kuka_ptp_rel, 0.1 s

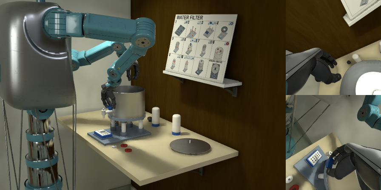R joints 90 33 -131 119 -152 21 -154, 335 -57 191, 24 2 -97, -8 100 0, 28, tips 14 26 123, 26 76 126, 6 63 123. L joints 47 7 -45 90 2 -101 61, 544 92 286, -1 0 -100, -93 -38 0, 30, tips 15 -24 124, 24 -69 125, 7 -69 125. Torso joints 408. Base. Camera -395 -1468 618, 53 82 -23, 84 -54 1

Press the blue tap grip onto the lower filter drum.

R: PTP_REL {A1 -0.67, A2 -2.25, A3 1.84, A4 -0.21, A5 0.71, A6 2.42, A7 1.61}
R: GRIP(13.4)
L: PTP_REL {A1 -0.23, A2 -1.11, A3 -0.85, A4 -2.40, A5 -1.01, A6 1.38, A7 1.91}
L: GRIP(29.5)
